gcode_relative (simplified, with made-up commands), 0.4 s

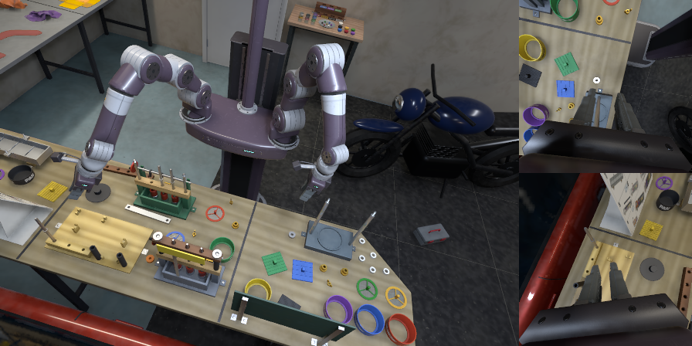R 537 -417 251, 28 -48 -83, -87 -50 0, 19. L 287 320 273, 0 -17 -99, -100 -1 1, 36. Base. Camera 976 208 1132, -64 -6 -77, -25 96 13

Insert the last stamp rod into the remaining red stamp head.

T1 G91 G1 X67.4 Y-60.7 Z-11.9 A-0.4 B-0.3 C-0.2 S29.2
T2 G91 G1 X0.1 Y-0.3 Z0.1
